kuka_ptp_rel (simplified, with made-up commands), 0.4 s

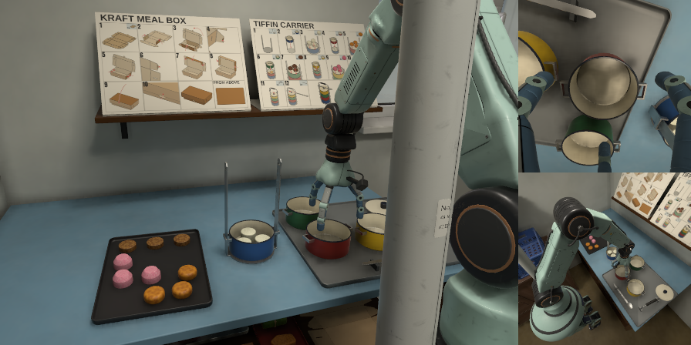R joints 3 25 112 1 36 -76, 437 -21 113, 0 0 -100, 31 95 0, 135, tips 0 -76 147, 65 37 147, -65 37 147. Torso joints 281. Base. Camera -277 431 545, 88 -31 -37, -32 -95 3

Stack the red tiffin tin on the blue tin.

PTP_REL {A1 -0.04, A2 2.83, A3 -0.24, A4 -0.69, A5 -2.58, A6 1.87}
GRIP(135.0)
